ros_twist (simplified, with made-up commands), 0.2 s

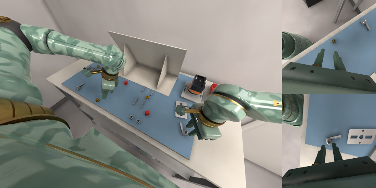R 362 -79 66, 0 0 -100, 87 49 0, 23. L 315 353 83, -31 32 -90, 73 69 0, 30. Base. Head 30 52. Camera 152 38 465, 53 31 -79, 50 -86 0

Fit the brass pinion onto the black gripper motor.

right_twist: {linear: {x: -0.001, y: 0.002, z: 0.000}, angular: {x: 0.00, y: 0.00, z: 0.00}}
right_gripper: {position: 0.023}
left_twist: {linear: {x: -0.073, y: 0.161, z: -0.046}, angular: {x: -0.03, y: -0.01, z: 0.96}}
left_gripper: {position: 0.030}
cmd_vel: {linear: {x: 0.000, y: 0.000}, angular: {z: 0.00}}
head: {pan: 0.00, tilt: 0.00}
